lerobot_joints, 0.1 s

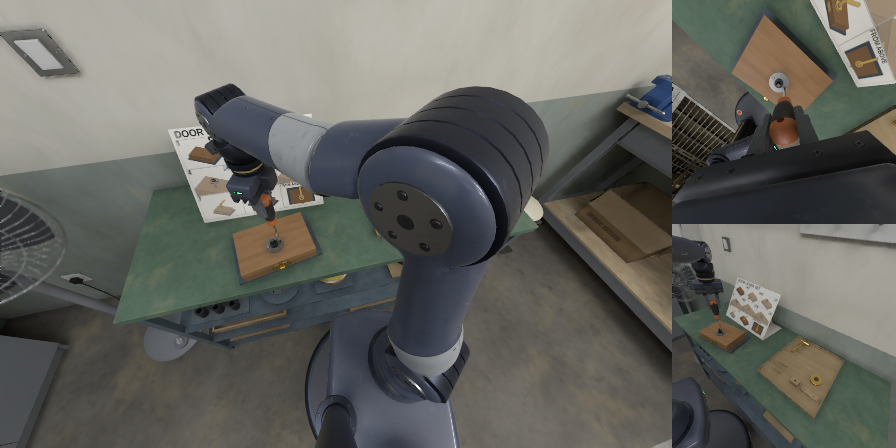R joints -51 23 75 0 82 149, 338 344 1031, 0 -1 -100, 99 -14 0, 31. Torso joints 428. Camera 12 158 1442, 57 3 -82, 6 -100 0
{"j1.pos": -51.0, "j2.pos": 22.8, "j3.pos": 75.0, "j4.pos": -0.2, "j5.pos": 82.3, "j6.pos": 148.9, "grip.pos": 28, "t1.pos": 428.0}

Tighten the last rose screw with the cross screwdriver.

{"j1.pos": -50.8, "j2.pos": 22.7, "j3.pos": 75.4, "j4.pos": 0.1, "j5.pos": 81.8, "j6.pos": 170.3, "grip.pos": 20, "t1.pos": 427.7}
